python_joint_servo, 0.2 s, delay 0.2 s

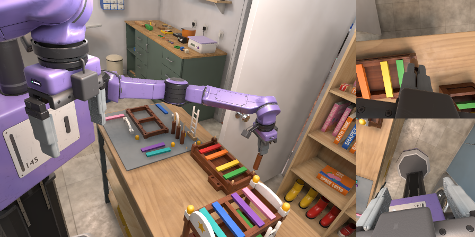R joints 154 31 74 97 98 130 -162, 349 -91 544, 0 0 -100, 0 -100 0, 94. L joints 83 43 106 40 40 97 -173, 671 512 208, 19 17 -97, 65 -76 0, 7. Torso joints 805. Base. Camera 624 -317 793, -32 78 -54, 90 43 10
right.servo_j([2.679, 0.542, 1.294, 1.687, 1.713, 2.268, -2.835])
right.gripper.move(0.094)
left.servo_j([1.443, 0.759, 1.850, 0.705, 0.694, 1.700, -3.018])
left.gripper.move(0.007)
torso.move(0.805)
base.move(0.000, 0.000, 0.000)

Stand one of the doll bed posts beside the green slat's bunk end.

right.servo_j([2.679, 0.544, 1.294, 1.688, 1.713, 2.268, -2.835])
left.servo_j([1.447, 0.760, 1.840, 0.701, 0.705, 1.690, -3.015])
left.gripper.move(0.000)
